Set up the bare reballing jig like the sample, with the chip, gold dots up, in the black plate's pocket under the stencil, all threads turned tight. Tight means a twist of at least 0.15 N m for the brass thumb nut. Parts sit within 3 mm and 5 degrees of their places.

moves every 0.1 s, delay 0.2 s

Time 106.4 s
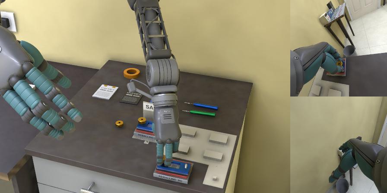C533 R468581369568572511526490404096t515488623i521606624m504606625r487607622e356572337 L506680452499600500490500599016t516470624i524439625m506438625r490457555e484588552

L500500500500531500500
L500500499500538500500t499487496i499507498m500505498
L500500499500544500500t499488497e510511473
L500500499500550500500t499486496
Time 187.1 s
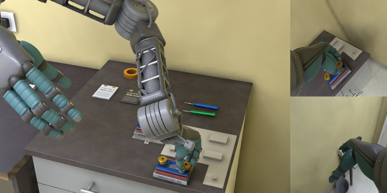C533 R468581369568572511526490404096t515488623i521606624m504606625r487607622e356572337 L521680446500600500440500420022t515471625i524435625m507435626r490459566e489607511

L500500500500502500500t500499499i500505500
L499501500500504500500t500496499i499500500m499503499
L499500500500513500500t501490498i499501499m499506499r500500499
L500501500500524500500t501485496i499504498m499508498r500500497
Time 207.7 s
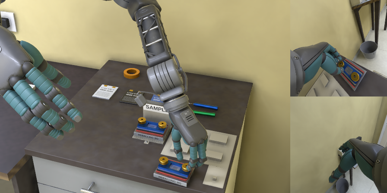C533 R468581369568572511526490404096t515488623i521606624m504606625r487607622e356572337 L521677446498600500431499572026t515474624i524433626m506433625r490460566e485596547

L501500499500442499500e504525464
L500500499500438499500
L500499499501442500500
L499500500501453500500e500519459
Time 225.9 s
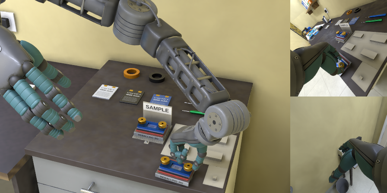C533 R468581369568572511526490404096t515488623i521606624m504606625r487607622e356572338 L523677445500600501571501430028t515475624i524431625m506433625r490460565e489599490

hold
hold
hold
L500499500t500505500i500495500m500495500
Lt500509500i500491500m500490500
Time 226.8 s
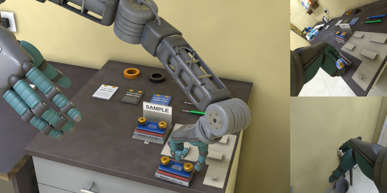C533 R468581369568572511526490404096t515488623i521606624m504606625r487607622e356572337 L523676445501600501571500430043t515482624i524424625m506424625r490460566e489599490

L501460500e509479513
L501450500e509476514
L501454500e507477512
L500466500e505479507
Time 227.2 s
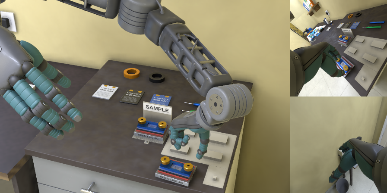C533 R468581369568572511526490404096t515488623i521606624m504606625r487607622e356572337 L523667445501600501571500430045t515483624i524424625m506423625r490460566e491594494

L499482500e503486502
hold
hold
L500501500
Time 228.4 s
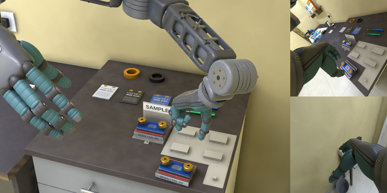C533 R468581369568572511526490404096t515488623i521606624m504606625r487607622e356572337 L523652445500600501571501430045t515483624i524424625m506423625r490460566e494585497

done
